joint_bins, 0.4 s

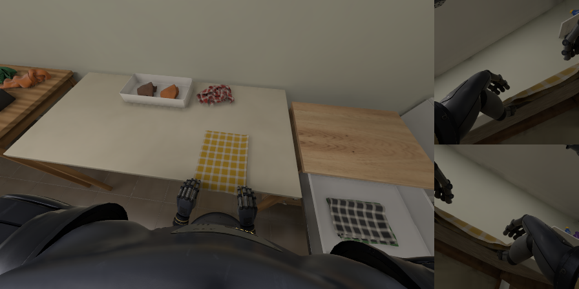R joints -25 5 -27 66 7 82 -15, 296 -67 802, 97 23 -9, 9 2 100, 39, tips 16 20 124, 21 71 124, 4 75 124, -12 75 122, -27 77 109. L joints -13 25 -60 70 -138 -92 150, 296 123 804, 97 -22 -9, -9 2 -100, 42, tips 15 -20 124, 21 -76 125, 4 -78 125, -12 -77 122, -28 -78 109. Torso joints 764. Base. Head 8 58. Camera 119 10 1461, 52 7 -85, 14 -99 0

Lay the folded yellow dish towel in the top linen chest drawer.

125 129 128 133 128 127 127 29 128 130 128 128 124 128 128 124 128 128 125 128 128 124 128 126 131 128 133 128 129 126 72 128 118 127 128 135 127 128 133 128 128 134 128 128 135 128 128 128 128 128 128 128
